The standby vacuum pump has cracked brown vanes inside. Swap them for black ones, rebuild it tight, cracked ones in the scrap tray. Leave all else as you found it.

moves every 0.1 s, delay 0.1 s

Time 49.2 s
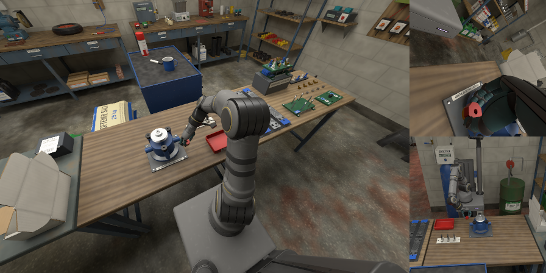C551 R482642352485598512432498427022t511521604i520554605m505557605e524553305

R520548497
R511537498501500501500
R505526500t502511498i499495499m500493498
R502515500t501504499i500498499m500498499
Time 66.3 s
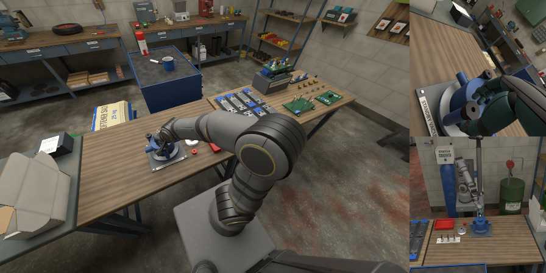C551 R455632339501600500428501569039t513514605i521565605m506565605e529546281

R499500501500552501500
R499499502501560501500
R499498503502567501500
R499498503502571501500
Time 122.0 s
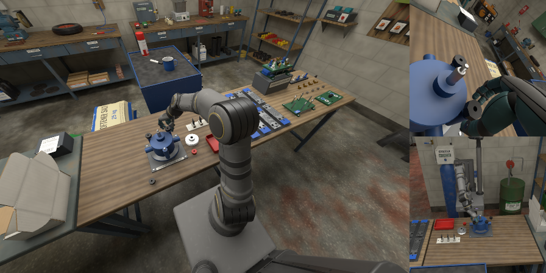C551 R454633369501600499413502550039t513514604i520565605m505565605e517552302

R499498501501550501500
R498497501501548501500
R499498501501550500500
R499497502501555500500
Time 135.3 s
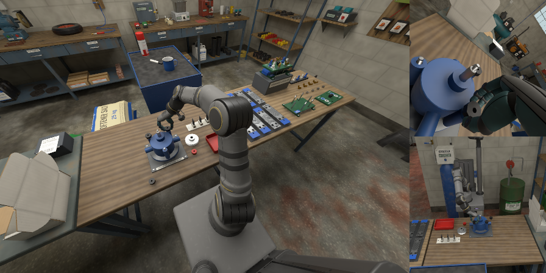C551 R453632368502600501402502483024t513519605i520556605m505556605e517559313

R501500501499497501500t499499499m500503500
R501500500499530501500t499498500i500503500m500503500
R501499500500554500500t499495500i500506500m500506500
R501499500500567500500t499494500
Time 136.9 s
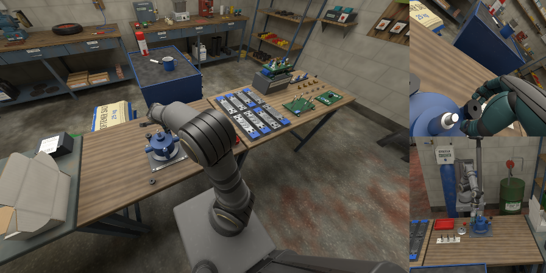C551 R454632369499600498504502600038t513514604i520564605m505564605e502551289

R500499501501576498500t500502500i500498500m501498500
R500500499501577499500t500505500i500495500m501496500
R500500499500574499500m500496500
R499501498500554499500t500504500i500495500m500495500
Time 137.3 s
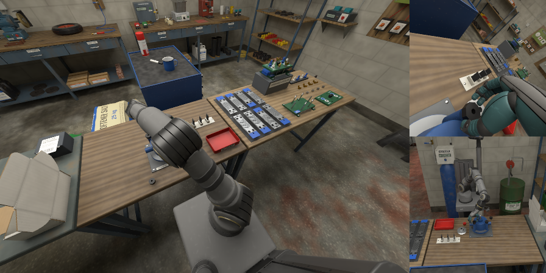C551 R454631369499600500577501563035t513515604i520562605m506563605e486562294

R500501499499531499500t500499500i500495500m500496500
Ri500495500m500496500
Ri500495500m500495500
Rt500502500i499499500m500499500
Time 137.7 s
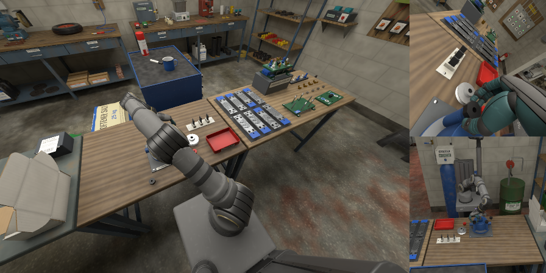C551 R454632369500600500598500521028t513517604i520557606m506558605e479573301

Rt501509499i499496499m500497499
Rt501515497i499494498m500495498
Rt501516496i499492497m499493497
R501500500500488500500t501516496i499490497m499491497
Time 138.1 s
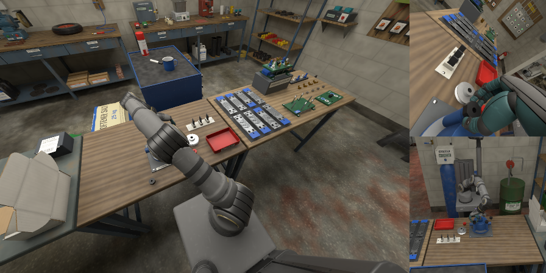C551 R454632369500600500598500520024t513520604i520556605m506557605e479573302

R501499500500468500500
R501499500500449501500
R501499500500437501500i498492498
R500499500500432500500
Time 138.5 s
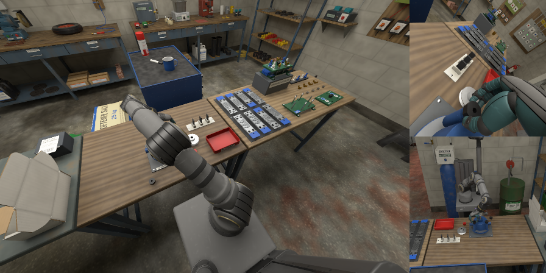C551 R454632369500600500592500538022t513520604i521554605m505556605e482567297

R500499500500431500500
R500499499500431500500
R501500499500431500500
R501500499500435500500
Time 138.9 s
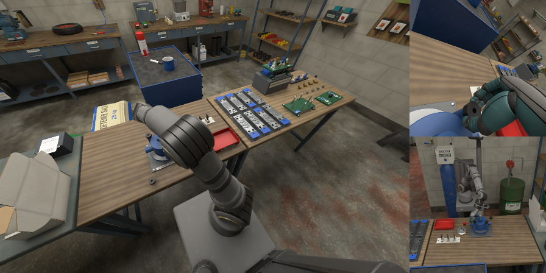C551 R454632369500600499533501594022t514520604i520555605m505555605e496554289

R501500499501442501500t499516496m501493498
R501500500501449501500
R502500500501453501500t499507499i500495499m500496499
R502500501501454500500t501499500i500499500m499499500
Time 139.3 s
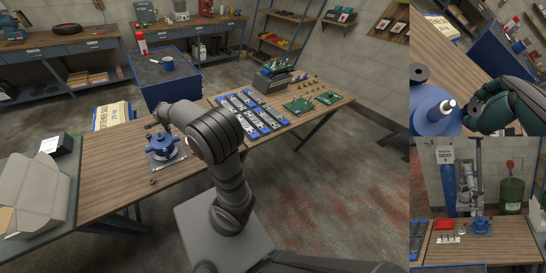C551 R453632368500600499465501594022t513521604i520555605m505556605e508550289

R502500501500455500500t501498500i500501500m499500500
R501499502500463501500t501498500i499501500m500501500
R500499502500478502500t500498500i499501500
R500499501499499502500t500497500i499501499m500502499
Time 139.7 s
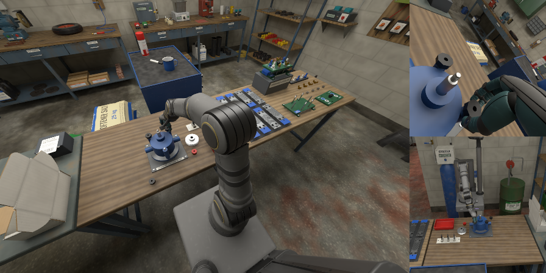C551 R454632369502600500425501566027t514519604i520558606m504558606e514550295

R500499500499520501500t499494500i500507499m500506499
R500500500499535500500t499496500m500506500
R499499500500542500500t499498500i501505500
R499499501501545500500
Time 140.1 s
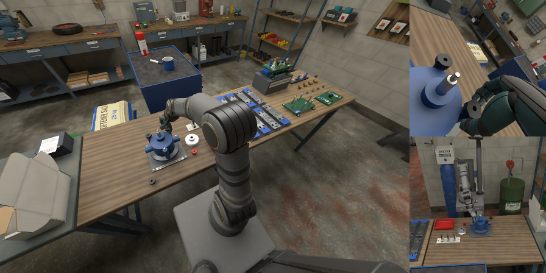C551 R454632369501600499433501574036t514514604i520563605m505562605e513550294

R500498501501547501500t499500500m501501500
R500498502501553501500
R501498503502559500500
R501498503502563499500
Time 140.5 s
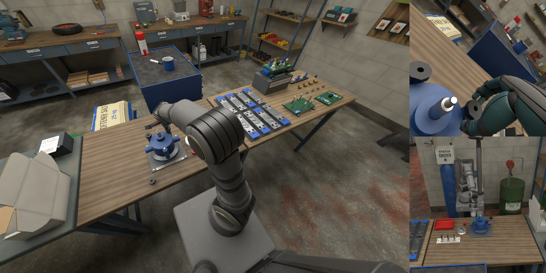C551 R454632368500600498478502598038t513514604i520565605m505564605e506550289

R501498502502564499500t500504500i500496500m500496500
R501498501501565500500t500505500i500495500m500495500
R500499500501559500500t500505500i500495500m500495500
R500500499500540500500t500504500i500495500m500495500
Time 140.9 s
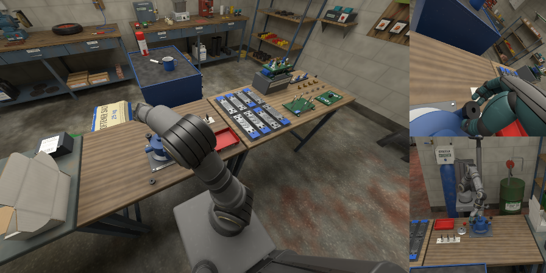C551 R454631369499600499547501588033t513516604i520562605m506562605e493556290

R500501499500521499500t500499500i500495500m500495500
Ri500495500m500495500
Ri500495500m499500500
Rt500502500i500499500m500499500
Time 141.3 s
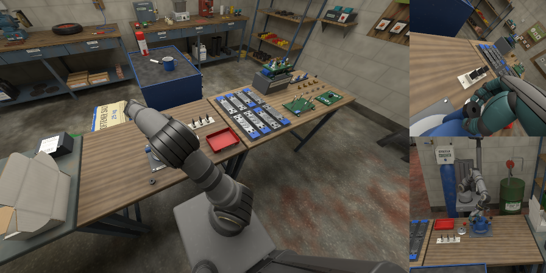C551 R454631369500600500574500567027t512517604i520557605m506557606e486562293

R500500500500499500500t501509498i499497499m500496498
R500500500500483501500t501513497i499495498m500494497
R500499501500460501500m500494498
R500499501500440500500t501511498i499494498
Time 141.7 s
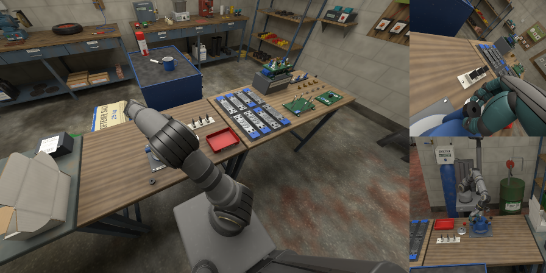C551 R454632369500600500574500567025t513519604i520556605m506556605e486561292

R500499500500430500500i499495499
R500499500500431500500t501512498i499495499
R500499499500437500500t501514497i499494499m500494498
R500500499500442500500t500511498i499494499m500495499
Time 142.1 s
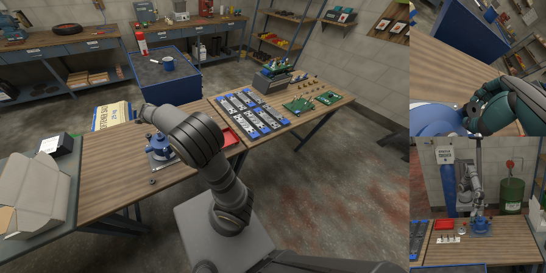C551 R454632369500600499511501599024t513519604i520556605m505555605e500552289

R500500500501447500500t500512497i499493498m500494498
R500500500501450501500t500513497i499491498m499492497
R500500501501453501500t500514496i499490497m499491496
R500500501500450501500
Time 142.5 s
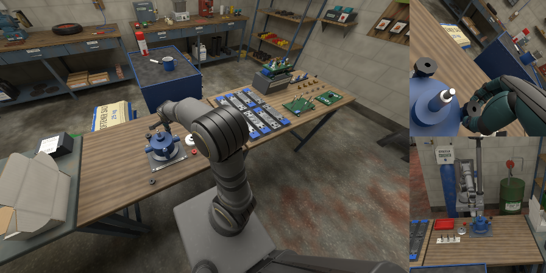C551 R454632369501600499450501587023t513521604i520556605m505556605e510550291

R500499501500445501500m500492497
R500499501499439501500
R499499500499433502500
R500498500499437502500
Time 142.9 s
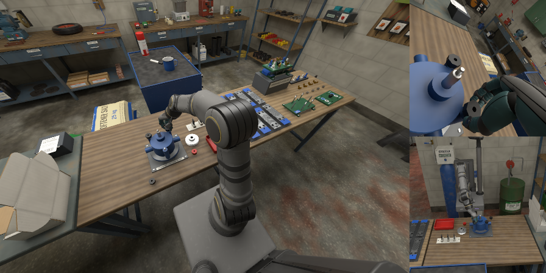C551 R454632369502600500411502545023t513520604i520556605m505555605e516552300

R501496500499456502500
R501495501
R501496500499491501500t500513497i499493498m500494498
Rt500510498i499495499m500495499
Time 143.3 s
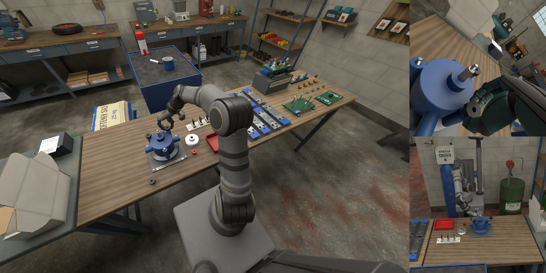C551 R454631369501600500400501491023t512520604i520555605m505555605e518558311

hold
hold
R501491502500501500500
R503486505500503500500
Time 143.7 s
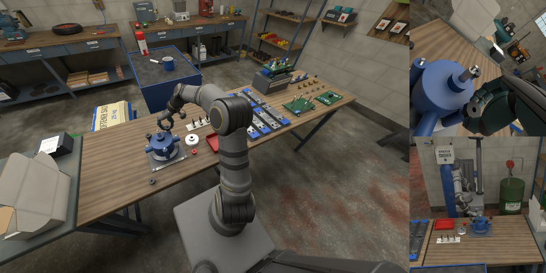C551 R454630369500600500401500488024t512520604i520556605m505556605e518558312

R509493515500509500500
R515509526500515500500
R521529536500521500500
R524544541500524500500
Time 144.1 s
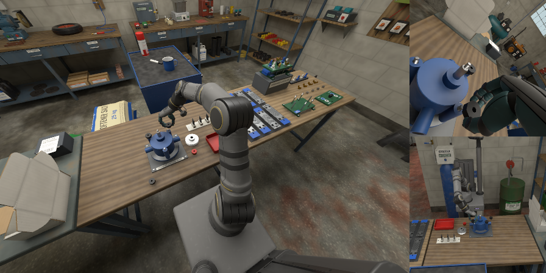C551 R456629373500600500400500496024t512520604i520556605m505556605e519558312

R524554540500524500500t500511498i499494499m500494498
R521559536500521500500t501513497i499493498m500493497
R516556528500516500500t501515497i499492498
R512549519500511500500t501516496m500492497
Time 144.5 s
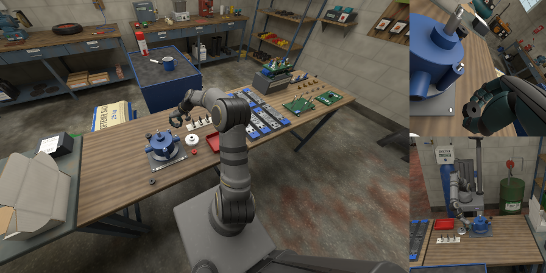C551 R462642384500600499402500519023t512520604i520556605m505555605e520564319

R507538510m500493497
R503527504501503500500t501512497i499494498m500495498
R501516501t500504499i500498499m500498499
R500508500t500499500i500501500m500501500
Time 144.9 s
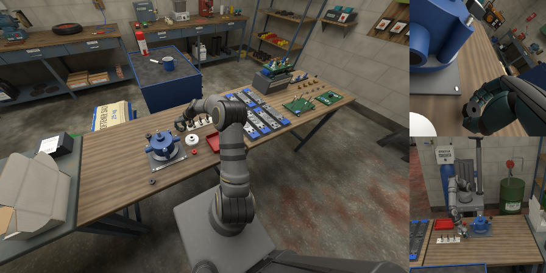C551 R466657390500600499405500531023t512520604i521555605m505555605e520570325

Rt500499500i500501500m500501500
Rt500498500i500502500m500502500
Rt500498500i500503500m500502500
Rt500495500i500507500m500507500
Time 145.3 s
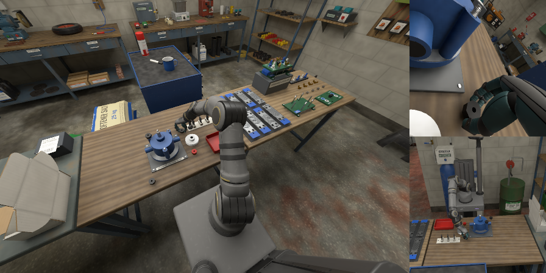C551 R466660390500600500405500531027t512517604i521557605m505557605e520571326

Rt501496500i499507500m500507500
Rt501498500
hold
hold
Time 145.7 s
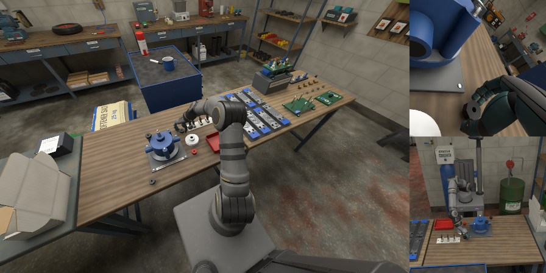C551 R466660390500600500405500531038t512514604i520564605m505564605e520571326

hold
R500487500t500499500i500501500m500501500
R499474499
R494456494
R487444487
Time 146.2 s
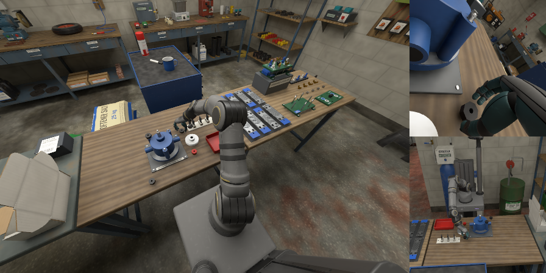C551 R466657390500600500405500531039t512513604i520565605m505565605e520570324

R478437479500501500500
R471436473500505500500
R465442467499519500500
R464449466499534499500
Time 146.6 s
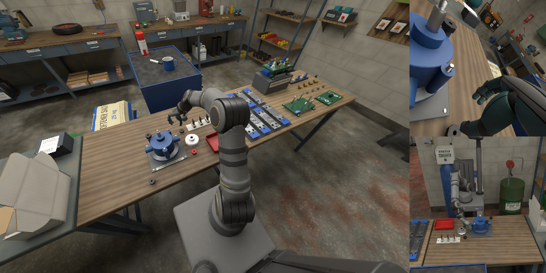C551 R460638385500600500406500533040t512513604i520565605m505565605e518560315

R467460469500545500500
R472469474500548501500
R477476478500549502500
R479481481500550502500
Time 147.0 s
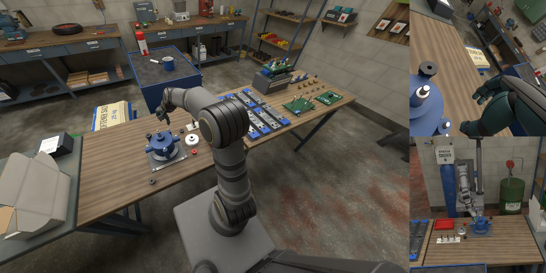C551 R449625374502600499427502569040t512513604i520565605m505565605e511552298

R480485482501552501500
R479487483502557500500
R479489483502562500500
R479493483502567500500
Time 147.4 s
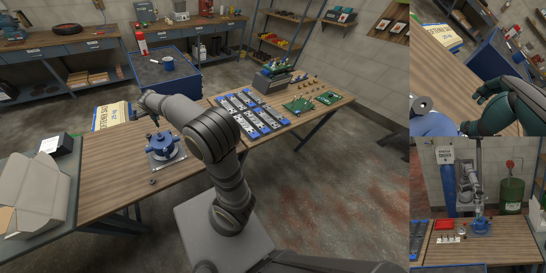C551 R443619368500600498476502597040t512513604i520565605m505565605e504551290

R479498482502569500500
R480506481501569499500
R480516481500568499500
R484526484500558499500
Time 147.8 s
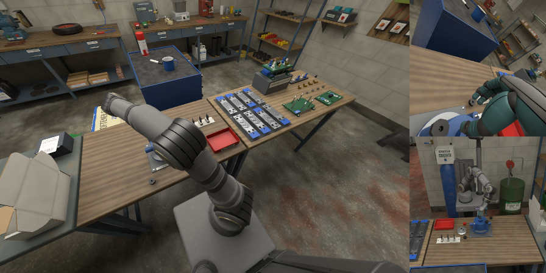C551 R436618362499600500549501587040t512513604i520565605m505565605e487560291

R489535488500542499500
R495534493500525500500
R499528496t500501500m500499500
R501519499t500505500i500495500m500495500
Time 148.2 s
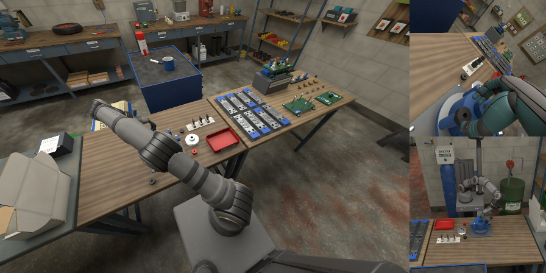C551 R431627358500600500587500549040t512513604i520565605m505565605e474577297

R501511500
Rt500505500i500495500m500495500
Rt500504500i500495500m500495500
Rt500504500i500495500m500495500
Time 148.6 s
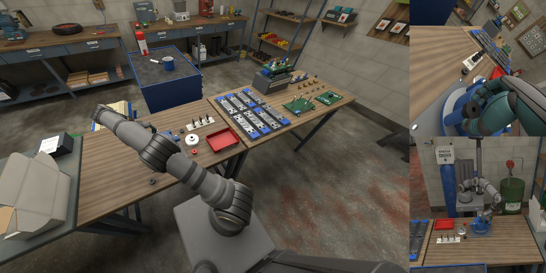C551 R431633357500600500589500546031t512517604i520561605m505561605e473578297

Rt500504500i500495500m500495500
Rt500501500i500499500m500499500
Rt501513497i499494499m500494498
R501500501500499500500t503525491i498489496m499488494
R501500501500493500500t504533486i498484494m499484492
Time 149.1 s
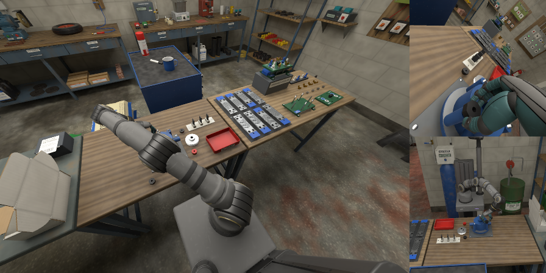C551 R431633357499600500589500546024t513520604i520557605m505557605e473578297

R501499501500486500500t504531487m499485493
R501499501500481500500t504532487i498484495m500484494
R501499501500479500500
R501499501500479500500t503528489i498486496m500487495
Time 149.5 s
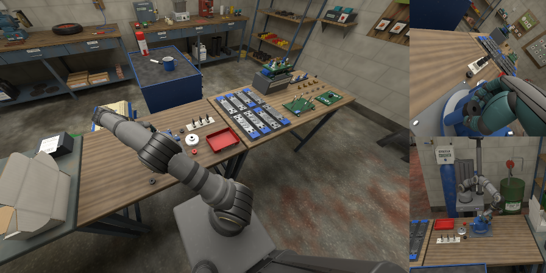C551 R431633357500600500581500558022t513522604i520556605m504555605e474575295

R500499501500478500500t503530488i498484495m500486494
R500499501500478500500t502523492i499488497m500490496
R500499501500478500500
R500499501500478500500t502526491i499487496m500488495
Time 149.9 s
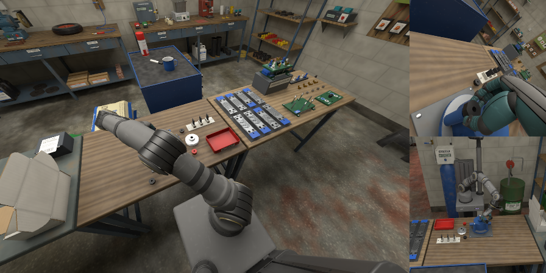C551 R431633357500600500565500576022t513521604i519556605m505555605e478568292

R500500501500480500500t502525491m500489495
R500500501500486500500t502528489i498486495m500487494
Rt503531487i498484494m500486493
Rt503532486m500485493
